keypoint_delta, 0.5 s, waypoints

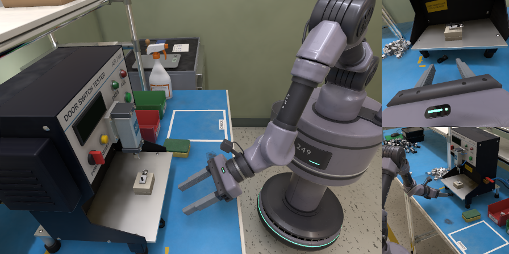R -40 524 368, -86 49 -16, -20 -3 98, 64. Camera 584, -3 61 79, 100 5 0

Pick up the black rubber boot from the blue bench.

R417541485518503479502508475
